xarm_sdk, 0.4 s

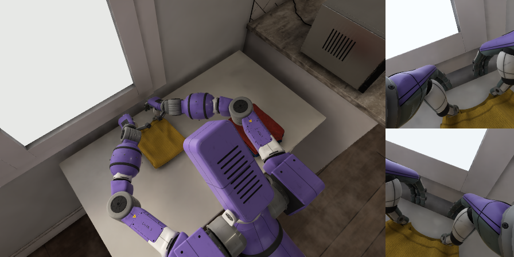R 757 -45 58, 21 28 -94, 98 -1 21, 46, tips 15 16 124, 21 78 126, 4 78 125, -12 78 122. L 755 55 59, 21 -28 -94, -98 -2 -21, 46, tips 15 -16 124, 21 -77 125, 4 -78 125, -13 -77 121. Base. Camera 79 220 1114, 39 -31 -87, -63 -78 -1
right.set_servo_cartesian([756.9, -45.4, 57.9, 167.1, -15.9, 92.8])
right.set_gripper_position(411)
right.move_thumb(14.7, 16.1, 124.2)
right.move_index(21.1, 77.6, 125.5)
right.move_middle(3.7, 77.6, 125.5)
right.move_ring(-12.5, 77.5, 121.8)
left.set_servo_cartesian([755.2, 55.5, 58.7, -167.3, -16.0, -92.2])
left.set_gripper_position(411)
left.move_thumb(15.2, -16.1, 124.3)
left.move_index(20.9, -77.3, 125.4)
left.move_middle(3.9, -77.8, 124.8)
left.move_ring(-12.8, -77.5, 121.4)
base.move(0.0, 0.0, 0.0)

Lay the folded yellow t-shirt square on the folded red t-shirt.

right.set_servo_cartesian([744.8, -56.5, 57.1, 173.1, -11.1, 94.9])
right.move_thumb(14.9, 16.2, 124.2)
right.move_middle(4.2, 78.1, 125.3)
left.set_servo_cartesian([743.2, 67.0, 57.4, -173.0, -11.2, -94.3])
left.set_gripper_position(416)
left.move_thumb(15.4, -15.4, 124.5)
left.move_middle(4.3, -78.0, 124.6)
base.move(0.2, 0.0, 0.0)
